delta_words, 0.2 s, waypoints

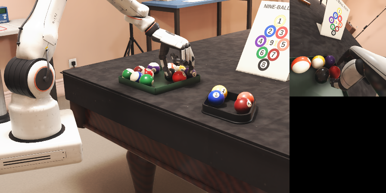R 117 477 1711, 10 99 -1, 99 -10 -11, 39, tips 22 24 177, 21 108 178, 9 62 105, -14 57 94, -31 55 84. Camera 534, -1 32 95, 100 5 0

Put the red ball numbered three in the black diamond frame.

R right 1 down 7 tipaway 0 open 1t500500500i500500500m500500500l500500500
